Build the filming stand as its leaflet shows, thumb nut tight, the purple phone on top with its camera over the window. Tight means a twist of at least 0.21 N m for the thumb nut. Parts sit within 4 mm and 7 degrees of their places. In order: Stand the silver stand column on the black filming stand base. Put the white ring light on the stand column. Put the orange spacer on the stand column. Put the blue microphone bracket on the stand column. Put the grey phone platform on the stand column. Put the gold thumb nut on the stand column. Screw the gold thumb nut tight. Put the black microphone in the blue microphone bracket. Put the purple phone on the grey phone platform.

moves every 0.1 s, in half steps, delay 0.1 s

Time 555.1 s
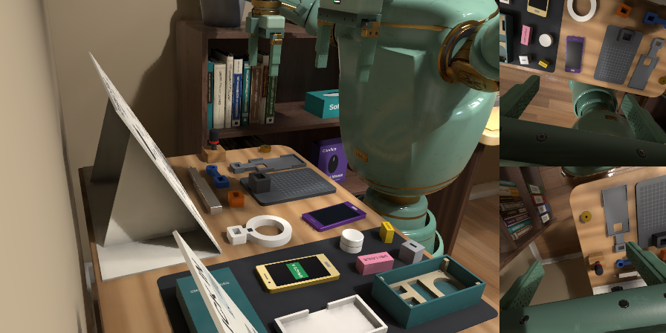C525 R512556511501600501541500409110e494508581 L542541432500600500459500591110e593497382

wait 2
Re500498500 Le500498500
R500502500e503492501 L500502500e500494500
Re503488503 Le502490499
Re505486502 Le501488497
Re505484502 Le501488497
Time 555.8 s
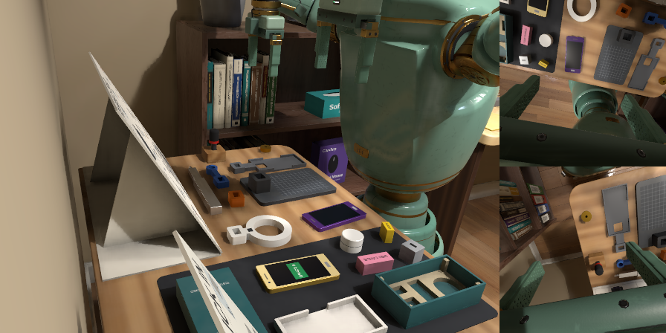C525 R512557511501600501541500409110e495506581 L542541432501600500459500591110e593495382

Re508480503 Le502486499
Re508480503 Le502484499
Re508478503 Le504482500
Re507480501 Le503484501
Re505484502 Le502486499
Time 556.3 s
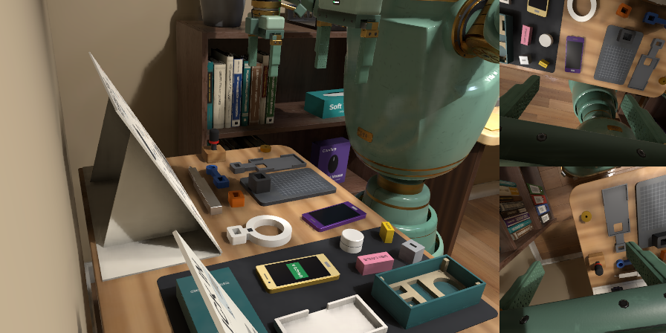C525 R512557511501600501541500409110e497500581 L542541432501600500459500591110e593491382

Re507480501 L500498500e503482501
Re507478501 Le503482501
Re507482501 L500498500e503486501
R501498502 Le501488502
L500496500
